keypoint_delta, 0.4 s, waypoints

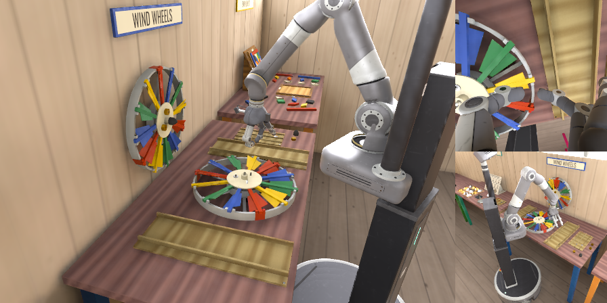R 131 600 1254, 2 100 3, 57 -4 82, 22, tips 0 -24 158, 30 124 157, 0 21 160, -30 122 159. Base. Camera 1520, 1 46 89, 100 -2 0

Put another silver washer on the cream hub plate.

R562499631500500502496501494t500500500i500500500m500500500r500503497 B500500500
